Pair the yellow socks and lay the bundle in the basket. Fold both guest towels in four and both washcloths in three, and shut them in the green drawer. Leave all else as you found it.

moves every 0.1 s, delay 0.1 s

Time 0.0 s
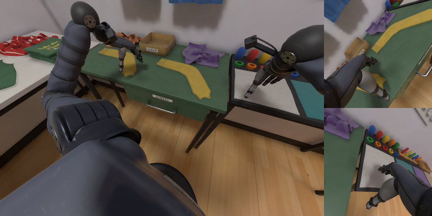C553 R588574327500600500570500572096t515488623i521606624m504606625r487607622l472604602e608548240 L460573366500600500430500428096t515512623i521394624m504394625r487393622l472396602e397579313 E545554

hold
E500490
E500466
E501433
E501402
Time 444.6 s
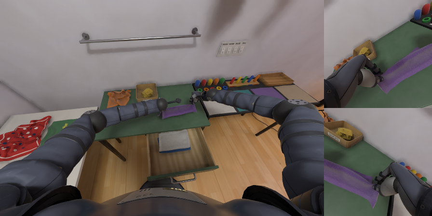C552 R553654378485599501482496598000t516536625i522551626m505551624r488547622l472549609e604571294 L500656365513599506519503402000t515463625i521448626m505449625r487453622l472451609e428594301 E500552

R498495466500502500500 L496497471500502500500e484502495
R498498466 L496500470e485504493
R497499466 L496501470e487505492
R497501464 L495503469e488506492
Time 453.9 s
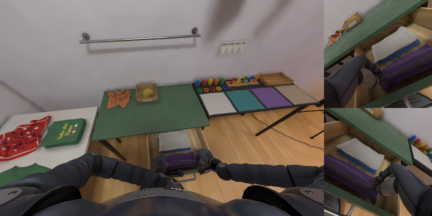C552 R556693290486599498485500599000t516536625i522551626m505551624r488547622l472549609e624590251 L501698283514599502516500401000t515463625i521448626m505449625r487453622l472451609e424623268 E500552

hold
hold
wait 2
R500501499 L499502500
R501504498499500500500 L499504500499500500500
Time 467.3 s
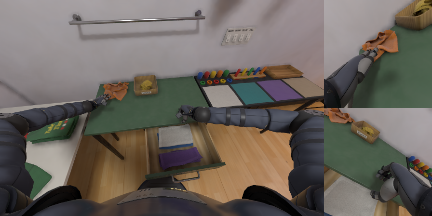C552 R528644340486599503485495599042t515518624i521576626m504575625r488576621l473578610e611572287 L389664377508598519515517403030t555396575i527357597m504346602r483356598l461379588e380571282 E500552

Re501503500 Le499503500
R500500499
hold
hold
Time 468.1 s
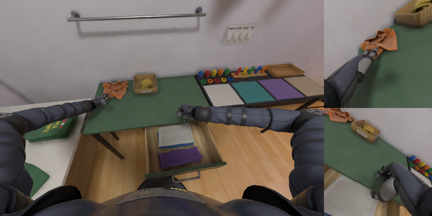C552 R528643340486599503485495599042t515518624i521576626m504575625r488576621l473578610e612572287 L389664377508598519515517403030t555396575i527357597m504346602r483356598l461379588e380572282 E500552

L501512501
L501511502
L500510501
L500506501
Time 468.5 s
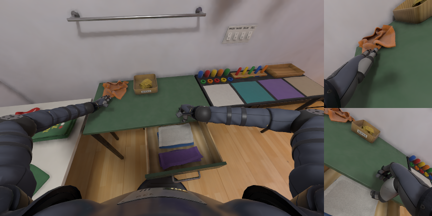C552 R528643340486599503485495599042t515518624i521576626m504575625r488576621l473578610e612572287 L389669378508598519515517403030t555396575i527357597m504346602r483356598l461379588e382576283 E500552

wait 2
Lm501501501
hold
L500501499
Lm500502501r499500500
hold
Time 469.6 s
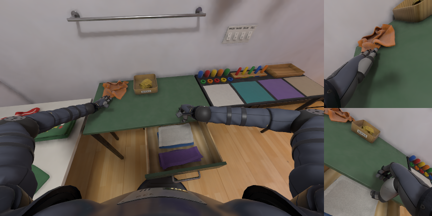C552 R528643340486599503485495599042t515518624i521576626m504575625r488576621l473578610e612572287 L389670378508598519515518403030t555396575i527357597m505346601r482355597l461379588e383578283 E500552

L503501486
L504501481m500502503
L505501476r500501501
L506501473m500503503
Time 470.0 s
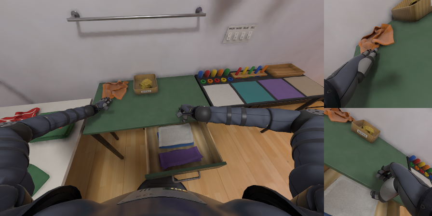C552 R528643340486599503485495599042t515518624i521576626m504575625r488576621l473578610e612572287 L390670372508598519515518403030t555396575i527357597m504346601r482355597l461379588e379579277 E500552

L506501472m500502502
L506501472m500503502e487496479
L506501472
L506501472m500503503
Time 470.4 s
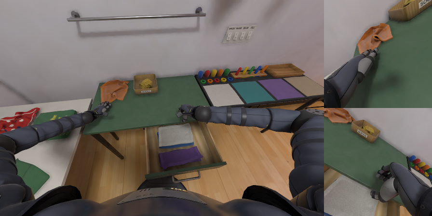C552 R528643340486599503485495599042t515518624i521576626m504575625r488576621l473578610e612572287 L393670361507598519515518403030t555396575i527357597m504346601r482355597l461379588e373579267 E500552

L506501471
L506501471
L506501472
L506502472m500502502
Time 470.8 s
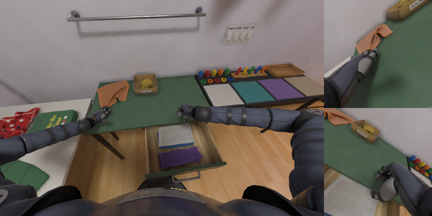C552 R528643340486599503485495599042t515518624i521576626m504575625r488576621l473578610e612572287 L396670347507598519515518403029t555396575i527357597m504347602r482355597l461379588e367578256 E500552

L505502472
L505501473
L506501475
L505502478
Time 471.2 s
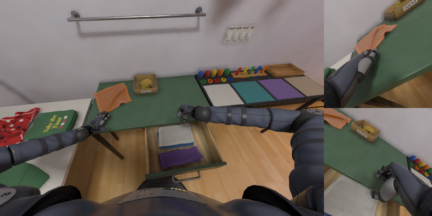C552 R528643340486599503485495599042t515518624i521576626m504575625r488576621l473578610e612572287 L398670336507598519515518403029t555396575i527357597m504347602r482355597l461379588e365576250 E500552

L503501485
L502501491m500501503
hold
L500501498m501502503
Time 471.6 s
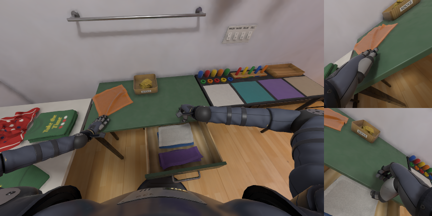C552 R528643340486599503485495599042t515518624i521576626m504575625r488576621l473578610e612572287 L400670329507598519515518403030t555396575i527357597m504346602r482355597l461379588e364575247 E500552

hold
Lm501502502
hold
L500497500
L501492500m500503503
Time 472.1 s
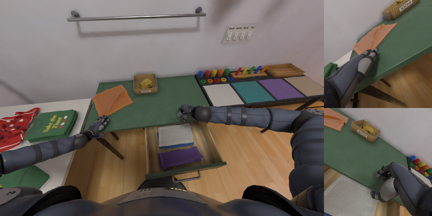C552 R528643340486599503485495599042t515518624i521576626m504575625r488576621l473578610e612572287 L400670329508598519515518403030t555396575i527357597m504346601r483355597l461379588e364575246 E500552

L502486502500499500500
L505483504500498500500m500499499
L509486509500497500500e500495507
L514490513500497500500m500498498
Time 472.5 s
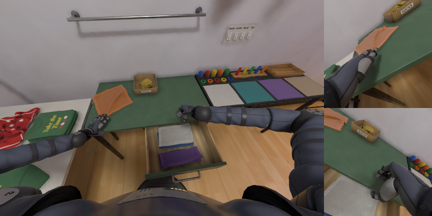C552 R528643340486599503485495599042t515518624i521576626m504575625r488576621l473578610e612572287 L401665330507598519517518403029t555396575i527357597m505348604r482355598l461379588e363572246 E500552

L520493519500497500500
L524496522500496500500
L526497524500496500500
L526497525500496500500
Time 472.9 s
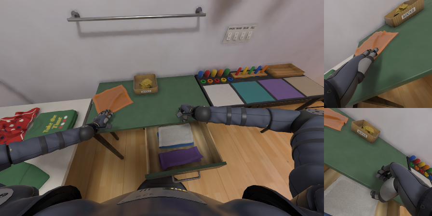C552 R528643340486599503485495599042t515518624i521576626m504575625r488576621l473578610e612573287 L409662337506598519522518404030t555396575i527357597m505347602r482355598l461379588e366576253 E500552

L525499524500496500500
L525501524500496500500
L525503524500496500500
L525505525500496501500e522515526
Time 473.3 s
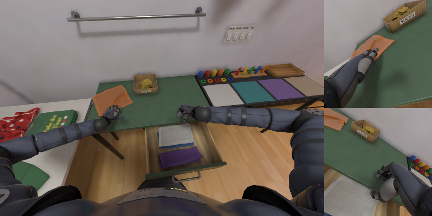C552 R528643340486599503485495599042t515518624i521576626m504575625r488576621l473578610e612573287 L420661348506598519528517406030t555396575i527357597m505347602r482355598l461379588e373584263 E500552

L522508522500496501500e522514524
L518509518501496500500e520513518
L511513511
L504515505
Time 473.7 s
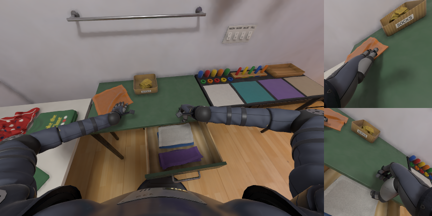C552 R528643340486599503485495599042t515518624i521576626m504575625r488576621l473578610e612572287 L430665358504598520534517408030t555396575i527357597m505347602r482355598l461379588e382590273 E500552

L501514501500499500500
L501510501
L500505500
hold
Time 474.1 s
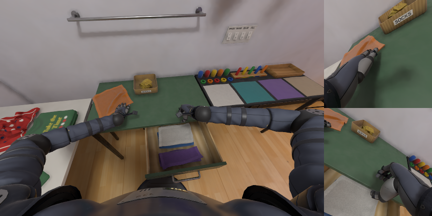C552 R528643340486599503485495599042t515518624i521576626m504575625r488576621l473578610e612573287 L431670360504598520535518408030t555396575i527357597m505346601r482355597l461379588e386594275 E500552

hold
Lm499502502
hold
L502501497
L504501493499501500500m499503503
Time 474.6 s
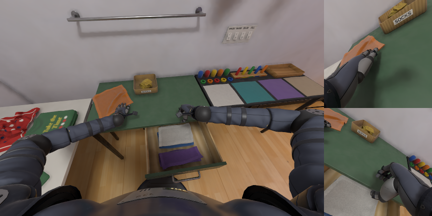C552 R528643340486599503485495599042t515518624i521576626m504575625r488576621l473578610e612572287 L431670360503598521535518408030t555396575i527357597m504346601r482355597l461379588e386594275 E500552

L507501487499502500500m500503503
L510501481500503499500
L512501477500503499500m500503503
L513501475499503500500r500501502
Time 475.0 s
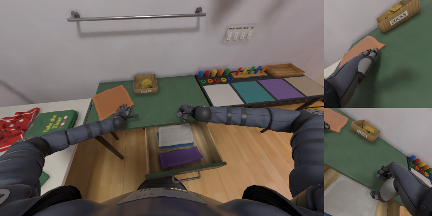C552 R528643340486599503485495599042t515518624i521576626m504575625r488576621l473578610e612572287 L434670354504598521533518407030t555396575i527357597m504346601r482355597l461379588e385595272 E500552

L513501474499503500500e496500494
L514501474499503499500m500503503
L514501474499503499500r501502502
L514502474499503500500m501502503
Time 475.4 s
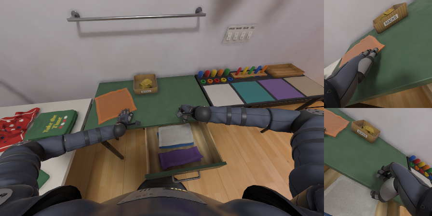C552 R528643340486599503485495599042t515518624i521576626m504575625r488576621l473578610e612573287 L440670344505598521528519406030t555396575i527357597m504347601r482355597l461379588e383595269 E500552

L514502474499503500500m501502504r501502501
L514501474499504500500
L514501474499504499500e498501495
L513501474499503499500m500502502r500501501
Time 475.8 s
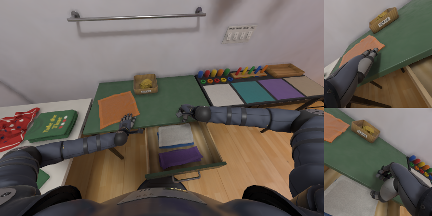C552 R528643340486599503485495599042t515518624i521576626m504575625r488576621l473578610e612573287 L446670333505598521524519405030t555396575i527357597m505346601r483355597l461379588e382597265 E500552

L512501476499503500500m500501501
L511502478498503500500r499501501
L509502484m500501501
L506502490m500501500
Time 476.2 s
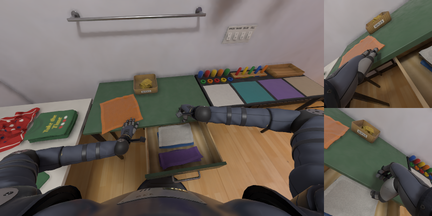C552 R528643340486599503485495599042t515518624i521576626m504575625r488576621l473578610e612572287 L451670323506598520519519404030t555396575i527357597m505346602r483356597l461379588e382599263 E500552

L503502495499501500500m500501500r500500501
Lm500501499
L500501499m500501499
Lm500500498
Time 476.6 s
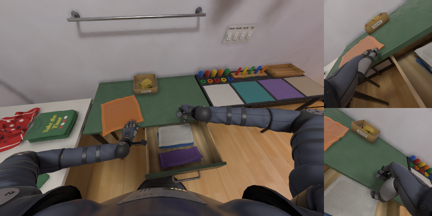C552 R528643340486599503485495599042t515518624i521576626m504575625r488576621l473578610e612573287 L453670320506598520518519404030t555396575i527357597m504346602r482355597l461379587e382599262 E500552

Rt500496500i500504500m500504500r500504500l500504500 L500500499m500499497
R496500502500499500500 L499495500498500499500m500498495
R490499504500498501500 L498487501m500497494r500502502
R482499506500498501500t500499500 L495478502498499499500m500497494r500501501
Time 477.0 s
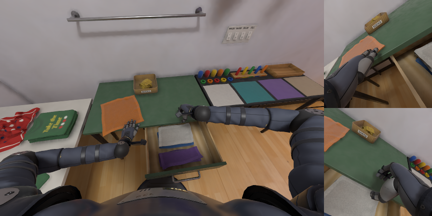C552 R527643341485599503484495599049t515515624i521579626m504579625r488579621l473582610e611573288 L452669320507598519518517403030t555396575i527357597m504346602r482355598l461379587e381599262 E500552

R476499508500497500500 L492473502498499499500m500498497r500500499e489483503
R473499508500497500500 L487473504497498499500m500499499
R473499509501497500500 L482474506497497499500r500499499l499498497
R472499509501497500500e477501517 L478476507498497499500
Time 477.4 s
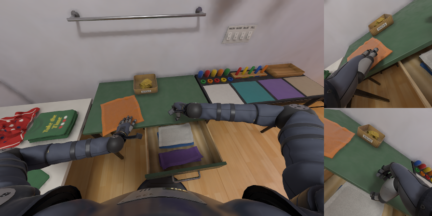C552 R516642344485599502480495598050t515514624i521579626m504579625r488579621l473582610e604574293 L448657321508598516521514403030t555396575i527357597m504346602r482356598l461378587e377592262 E500552

R471499508500497500500 L473478508498496499500
R470499508500497500500 L468481510498496499500l500498498
R471499508500498500500 L466485511498497499500
R478499507500498500500 L471490509498498499500
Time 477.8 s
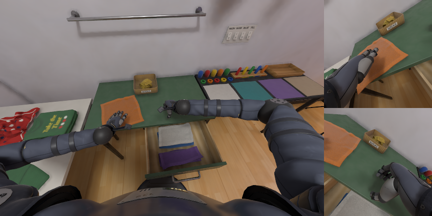C552 R503642348485599502476495597050t515514624i521579626m504579625r488579621l473582610e594575300 L435648325509599513527510404031t555396575i527357597m504345600r482355597l460378587e370581259 E500552

R485499504 L480493506l499498498
R493499502 L490497503500499500500
hold
hold
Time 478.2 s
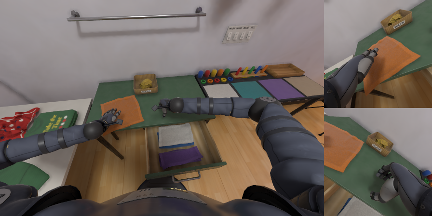C552 R498642349485599501474495596050t515514624i521579626m504579625r488579621l473582610e588576303 L428646327509599512529509405031t555396575i527357597m504345600r482355597l460377585e366575255 E500552

hold
Lm500501501
Lt511508504i499505505m500502502
Lt523533520i497511512m500515513r501506506l501500500
Lt514562538i496525521m500531520r503515514l504505506
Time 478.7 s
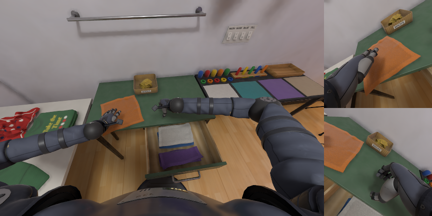C552 R498642349485599501474495596050t515514624i521579626m504579625r488579621l473582610e588576303 L428646327509599512529509405031t558398576i527358598m504346601r482355597l460377585e366575255 E500552

Lt479585544i496527519m500535519r504527519l507511511
Lt441586530m500528511r504527516l509512511
Lt450556512i498515507m500518505r502517509l508512509
Lt468529499m500511502r501512505l505507505
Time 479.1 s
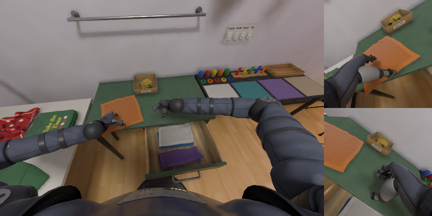C552 R498642349485599501474495596050t515514624i521579626m504579625r488579621l473582610e588576303 L428646327509599512529509405084t550483624i522386621m504383623r486381617l467389597e366575255 E500552

Lt487510497
Lt493500500i500503501m500503500r500505501
R497500501 L498500501t497489501i500514501m500510500r500511500l501506503
R492500502500499500500 L495500502t499485501i500516501m500512500r500512500l500509504
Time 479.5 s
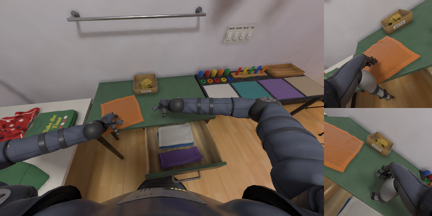C552 R498642349485599501474495596050t515514624i521579626m504579625r488579621l473582610e588576303 L428646327509599512529509405096t516511623i521395624m504394625r487393622l472396602e366575255 E500552

R482501505500498500500e483498508 L490500505499499500500t500488500i500513500m500512500r500511500
R472501508500498500500 L484500508499498499500t500490500i500512500m500512500r500512500l500505502
R467501510500497499500 L481501510499497499500t500489500i500511500m500512500r500512500l501510503
R465503510499497500500 L479502510499497499500t500494500i500505500m500512500r500512500l501513503
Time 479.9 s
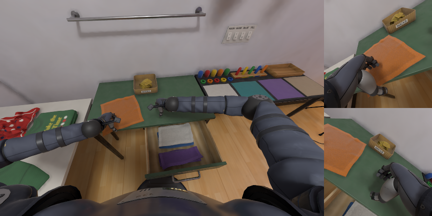C552 R490642352485599501472495596050t515514624i521579626m504579625r488579621l473582610e580576306 L423646329510599511530508405069t515495625i521413625m504409625r487408622l472405606e365573254 E500552

R464504510500497500500 L480502509499497499500t500496500i500503500m500505500r500505500
R465505509500497500500e465501506 L481502509499497499500t500497500m500504500r500504500
R467505509500497500500e465500505 L482502510499497499500t500496500i500504500m499500500
R468506509500497500500e467502502 L482503510499497499500t501485498i500509499m500504499
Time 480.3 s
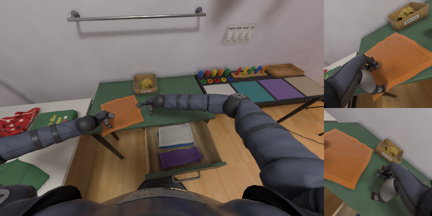C552 R474644356485599499467496594050t515514624i521579626m504579625r488579621l473582610e565577309 L415647333511599510535506406053t515488625i521420625m505419625r487418622l473418609e364571252 E500552

R468508508500497500500e466504500 L482504509499498500500t500497500i500502500m500502500
R469509509500497500500 L483505508499498500500t499503500i500497500m500501500
R471512508500497500500 L484509507
R473516507501497500500e468520488 L486513507500498500500m500499500e502501504
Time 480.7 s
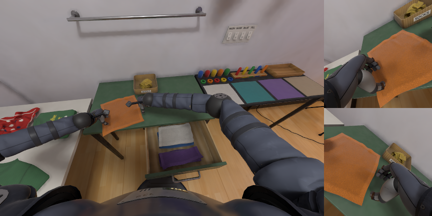C552 R460647360486599498463497593050t515514624i521579626m504579625r488579621l473582610e549579310 L407649337511599509538504408044t515482624i521424625m504421625r487420622l473418609e364570252 E500552

R480516505501498500500e474522486 L489514506
R488512503500499501500e482514490 L493510504
R494506502e491507494 L497506501
hold
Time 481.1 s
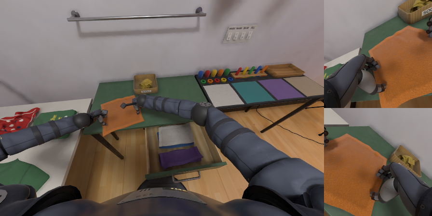C552 R451654362486599497460497591050t515514624i521579626m504579625r488579621l473582610e537586305 L402654340511599509540503408050t515485624i521421625m504421625r487420622l473418609e365571253 E500552

hold
hold
hold
hold
R500500500
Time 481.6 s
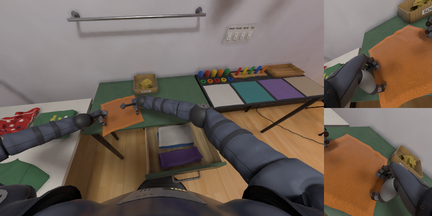C552 R450655362485599497460496591050t515514624i521579626m504579625r488579621l473582610e536587304 L401655340511599509540504408050t515486624i521421625m504421625r487420622l473418609e365572254 E500552

L501499500
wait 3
R500502500 L500502500
R500505500 L500504500
R500507500 L500506500
R500507499 L500508500
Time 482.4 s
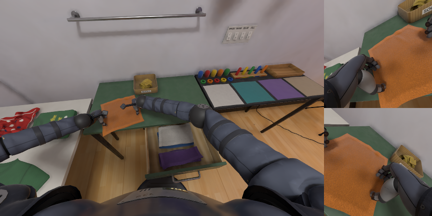C552 R450656362485599497460496591050t515514624i521579626m504579625r488579621l473582610e535588304 L401656340511599509540504408050t515486624i521421625m504421625r487420622l473418609e365572254 E500552

R500508500 L501508500
R500508500 L501508500
R500507500 L500507500
R501505500 L500505499
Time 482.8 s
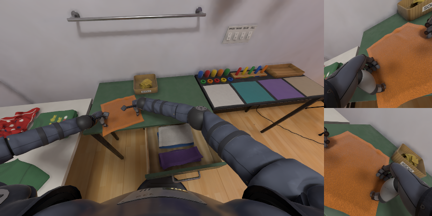C552 R450659362485599497460496591050t515514624i521579626m504579625r488579621l473582610e534589302 L402659340511599509540504408050t515486624i521421625m504421625r487420622l473418609e366574255 E500552

R501505500 L500505499
Rm500500501
Lt501501500
hold
Rt500504501i500496500m500496501r500496500l500498500 Lt501496500i500504500m500504500r500504500l500503500
Rt500505500i500495500m500495500r500495500l500497500 Lt500495500i500505500m500505500r500505500l500504500
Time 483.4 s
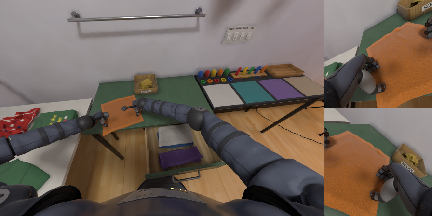C552 R450660363485599498460496591050t515515624i521579626m504579625r488579621l473582610e534589303 L401660341511599509540504408050t515485624i521421625m504420625r487420622l473418609e366574255 E500552

Ri500495500m500495500 Lr500505500
Rt500505500i500494500m500494500r500495500l500497500 Li500505500m500505500r500505500l500503500
Rt500504500i500494500m500495500r500495500l500497500 Lt500496500i500504500m500504500r500505500l500504500
Rt500504500i500494500m500495500l500497500 Lt500496500i500504500m500504500r500506500
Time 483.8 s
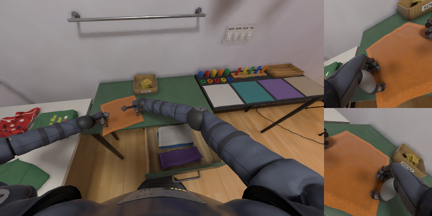C552 R450660363485599498459496591040t515517624i521572626m504574625r488573621l473578610e534589303 L401660341511599509540504408042t515483624i521427625m504426625r487426622l473423609e366574255 E500552

Rt500505500i500494500m500495500r500496500l500497500 Lt500501500i500504500m500504500r500506500l500504500
Ri500494500m500495500r500495500l500497500 Lt500501500i500504500m500504500r500506500l500504500
Rt499505500i500494500m500495500l500497500 Li500504500m500504500r500506500l500504500
Rt499506500i500494500m500495500r500496500l500496500 Li500504500m500504500r500506500l500504500
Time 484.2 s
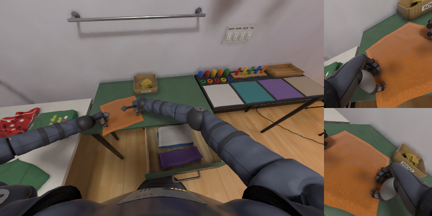C552 R450660363485599498459496591031t516520625i521565626m504568625r488567621l473574610e534589303 L401660341511599509540504408037t515483624i521432625m504431625r487433622l473428609e366574255 E500552

Rt499506499i500494499m500495500r500496500 Li500504500r500506500l500505500
Rt499507499i500493499m500495500r500496500l500496500 Li500504500m500504501r500506500l500505500
Rt500506500i500494500m500496501r500496500l500495500 Li500505500r500506499l500505500
Rm500496500r500496500l500495500 Li500505500m500504500r500506499l500506500
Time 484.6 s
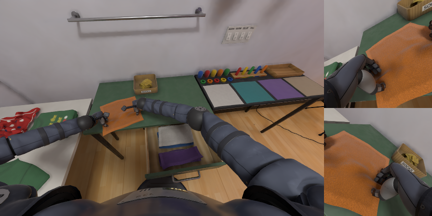C552 R450660363485599498460496591021t515524624i521558625m504563625r488563621l472571610e534589303 L401660341511599509540504408033t515484624i521436625m504435625r487439622l472433609e366574255 E500552

Rt500505500i500495500m500496500r500496500l500494500 Li500505500m500504500r500506500l500506500
Rt500506499i500494499m500495500r500496500l500494500 Li500505500m500504500r500505500l500506500
Rt500507499i500494499r500496500l500494500 Li500505500m500504501r500505500l500506500
Ri500494499m500496501r499496500l500494500 Li500505500m500504501r500506500l500506500
